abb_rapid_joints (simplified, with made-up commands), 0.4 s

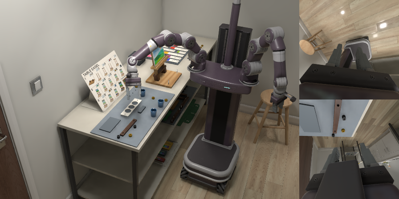R joints 33 38 22 60 -139 -53 -83, 591 -393 1010, 47 32 -82, -47 88 7, 61. L joints 47 7 25 124 -27 33 -142, 192 410 948, -25 9 -96, 84 -47 -27, 40. Torso joints 701. Base. Camera 2012 473 2112, -73 -39 -56, -47 88 0
T_ROB_R: MoveAbsJ [32.9,38.1,21.6,60.0,-139.0,-52.8,-82.9], v10, fine, tool0;
T_ROB_R: g_MoveTo 61.2;
T_ROB_L: MoveAbsJ [47.0,7.4,24.5,124.3,-27.1,32.8,-142.2], v10, fine, tool0;
T_ROB_L: g_MoveTo 40.0;
Set_torso [700.7];
Set_base [0.0,0.0,0.0];

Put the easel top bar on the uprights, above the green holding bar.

T_ROB_R: MoveAbsJ [27.1,47.5,23.8,56.4,-135.0,-32.4,-73.1], v300, fine, tool0;
